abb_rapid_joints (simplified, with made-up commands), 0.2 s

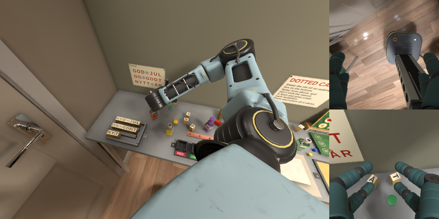R joints 101 66 -132 121 31 -96 -137, 448 -439 113, 36 -75 -56, -91 -42 -2, 32, tips 19 -24 131, 19 24 131, -19 24 131, -19 -24 131. L joints 150 81 -118 141 120 -103 151, 282 259 297, 0 0 -100, 0 -100 0, 112, tips 19 66 131, 19 -66 131, -19 -66 131, -19 66 131. Torso joints 697. Base. Head -46 50. Camera 107 -55 592, 45 -46 -77, -71 -70 0
T_ROB_R: MoveAbsJ [101.3,66.1,-132.2,121.1,30.9,-95.9,-137.2], v10, fine, tool0;
T_ROB_R: g_MoveTo 31.5;
T_ROB_R: Set_thumb [18.7,-24.1,131.2];
T_ROB_R: Set_index [18.6,23.7,131.0];
T_ROB_R: Set_middle [-18.6,23.8,131.0];
T_ROB_R: Set_ring [-18.6,-23.9,131.2];
T_ROB_L: MoveAbsJ [149.8,81.2,-118.0,140.8,119.9,-102.8,150.9], v10, fine, tool0;
T_ROB_L: g_MoveTo 111.7;
T_ROB_L: Set_thumb [18.6,66.1,131.1];
T_ROB_L: Set_index [18.6,-66.1,131.0];
T_ROB_L: Set_middle [-18.6,-66.1,131.0];
T_ROB_L: Set_ring [-18.6,66.1,131.0];
Set_torso [696.7];
Set_base [0.0,0.0,0.0];
Set_head [-45.5,50.0];

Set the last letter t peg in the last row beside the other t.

T_ROB_R: MoveAbsJ [88.9,81.1,-135.4,123.2,-8.9,-83.1,-142.7], v300, fine, tool0;
T_ROB_R: g_MoveTo 31.1;
T_ROB_R: Set_thumb [18.7,-24.0,131.1];
T_ROB_R: Set_index [18.6,23.1,130.9];
T_ROB_R: Set_middle [-18.6,24.0,131.4];
T_ROB_R: Set_ring [-18.6,-24.1,131.3];
T_ROB_L: MoveAbsJ [150.4,81.1,-118.8,140.7,119.8,-102.7,150.8], v20, fine, tool0;
